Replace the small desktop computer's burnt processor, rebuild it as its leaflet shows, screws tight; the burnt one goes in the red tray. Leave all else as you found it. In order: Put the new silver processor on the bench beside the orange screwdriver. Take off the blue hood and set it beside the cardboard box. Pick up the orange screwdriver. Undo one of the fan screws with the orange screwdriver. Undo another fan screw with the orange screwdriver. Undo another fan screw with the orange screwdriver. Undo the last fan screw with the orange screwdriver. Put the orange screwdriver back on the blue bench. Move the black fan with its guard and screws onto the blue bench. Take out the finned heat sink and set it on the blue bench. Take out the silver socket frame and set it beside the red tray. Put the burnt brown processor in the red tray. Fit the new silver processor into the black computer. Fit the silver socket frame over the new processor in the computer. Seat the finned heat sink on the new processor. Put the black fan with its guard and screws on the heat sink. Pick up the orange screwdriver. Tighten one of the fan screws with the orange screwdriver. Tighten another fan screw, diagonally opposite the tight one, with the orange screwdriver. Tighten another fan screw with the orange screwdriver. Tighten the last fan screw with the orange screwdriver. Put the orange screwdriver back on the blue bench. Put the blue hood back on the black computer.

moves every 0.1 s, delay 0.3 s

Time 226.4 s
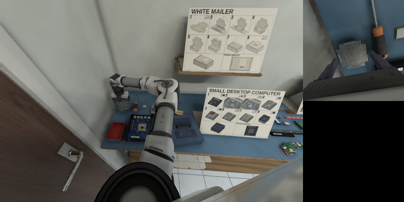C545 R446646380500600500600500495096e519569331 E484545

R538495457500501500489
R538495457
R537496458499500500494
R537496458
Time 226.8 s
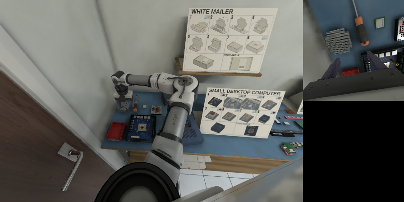C545 R458637367500600500600500495081e535562323 E484545

R537497459499500499495
R532501464
R525508472
R515518483
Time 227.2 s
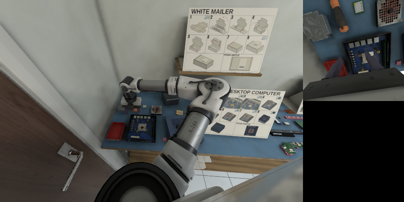C545 R473635349499600500600501494069e552557310 E484545

R507524492
R502524497
R501520499
R500511500
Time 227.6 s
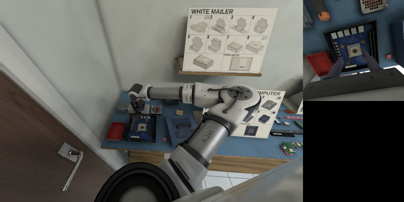C545 R484638338500600500600500494064e562556300 E484545

R500504500
R500500500
hold
hold
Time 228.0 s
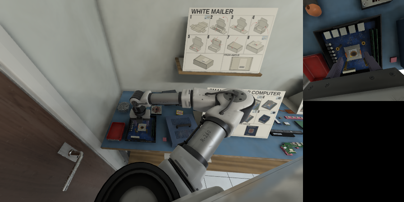C545 R484646337500600500600500494064e562560301 E484545

R500508500
R500517500
R500519500
R501515500
R500509500
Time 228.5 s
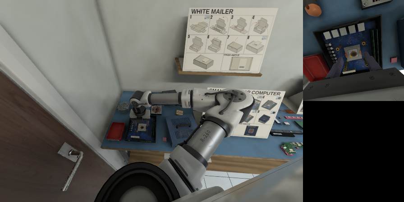C545 R484647337500600500600500494064e562560302 E484545

hold
R500500500
R500499500500500500460
R500499500500500500460
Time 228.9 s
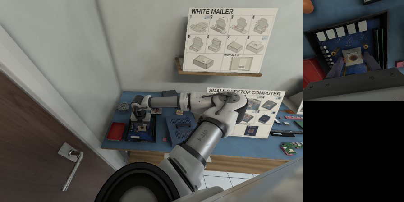C545 R485653337500600500600500494064e562564303 E484545

R500500500500500500460
hold
hold
R500500500500500500460
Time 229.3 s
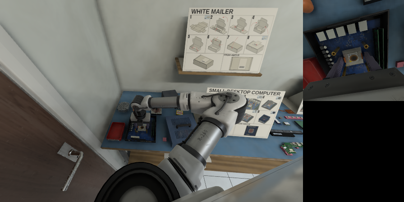C545 R484653337500600500600500494064e562564303 E484545

R500500500500500500490
R500500500500500500490
R500500500500500500490
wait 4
R500492500
R500482500e503494495
R499469500
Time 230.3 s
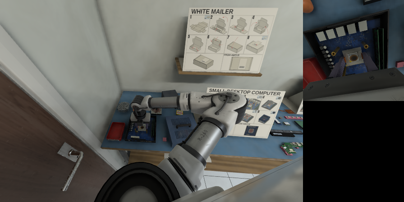C545 R484653337500600500600500494053e562564303 E484545

R496462502
R484466508
R470477514
R460493519
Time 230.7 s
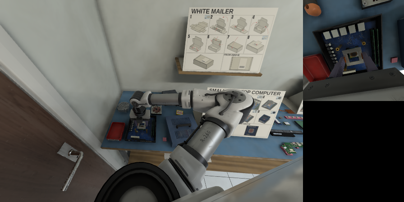C545 R484644337500600500600500494053e563561301 E484545

R456504522
R454511522
R454512522501500501500
R455513521
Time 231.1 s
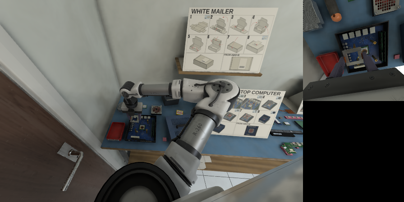C545 R471636343501600499600499494053e554556308 E484545

R457515520
R466523516
R477531511
R489530506
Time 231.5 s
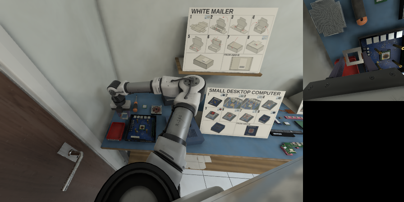C545 R453642352500600499600500494053e537561322 E484545

R497524502
R500517500
R501512500
R500506500
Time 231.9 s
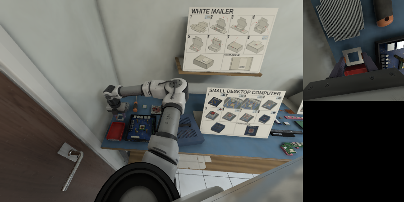C545 R444653356500600500600500494053e526568328 E484545

hold
hold
R500501500
R500500500500500500511
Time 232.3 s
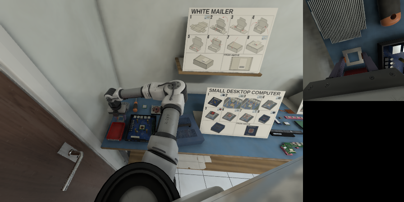C545 R444657356500600500600500494053e525571329 E484545

hold
hold
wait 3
R500499500
R500493500
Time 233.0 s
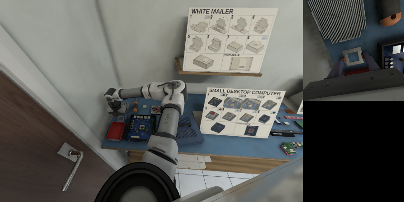C545 R444657356500600500600500494064e525571329 E484545

R501485500500499500500
R506474497500497500500
R512468494500493500494
R519472491500481500500
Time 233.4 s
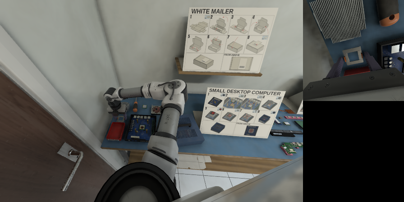C545 R444655356500600500600500494064e525570329 E484545

R525481488499468500489
R530488486499462500500
R533490484499461500483e533498481
R534489483500461500500e535499478
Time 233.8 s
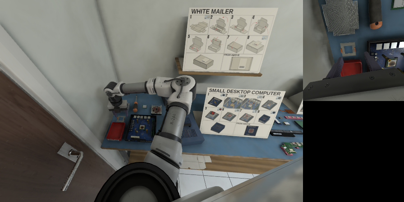C545 R450644353500600500599500514064e531564326 E484545

R535490483500461500495
R535490484499461499500
R535490484499461499495
R532492484499462499500
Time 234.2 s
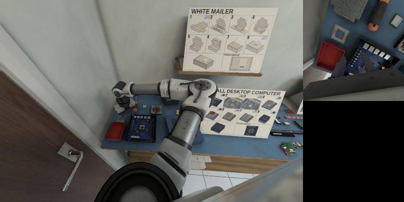C545 R464639347499600501576500565042e545562317 E484545

R530495485499464500500
R523500489499471500500
R517506492500480500500
R510515495500490500500
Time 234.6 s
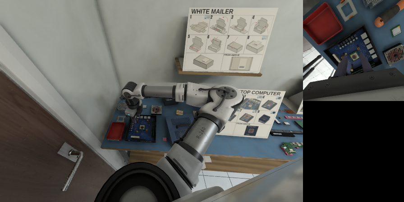C545 R478635340500600500530500595037e558561306 E484545

R506522497500497500497
R503522499
R501518500
R499510501
